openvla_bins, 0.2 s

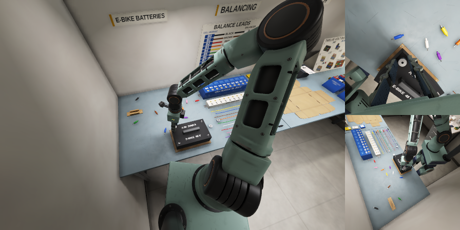R 13 69 733, 0 56 83, 25 -80 54, 32. Base. Camera 752, 0 -56 -83

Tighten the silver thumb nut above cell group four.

128 128 128 128 80 57 60 128 128 128
